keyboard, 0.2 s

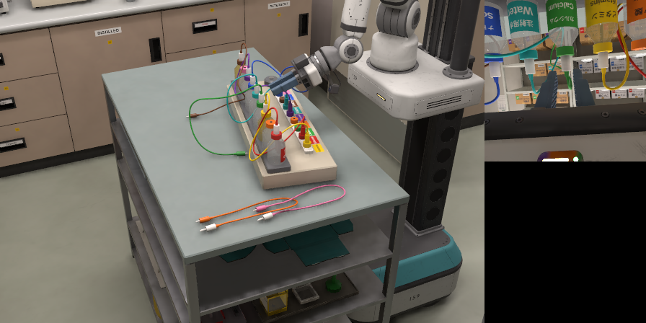R 71 741 1485, -89 42 -17, 18 0 -98, 21. Base. Camera 924, -1 55 84, 100 3 0

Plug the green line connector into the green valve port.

> d5 r29 w6 i3 e4 l6 z9
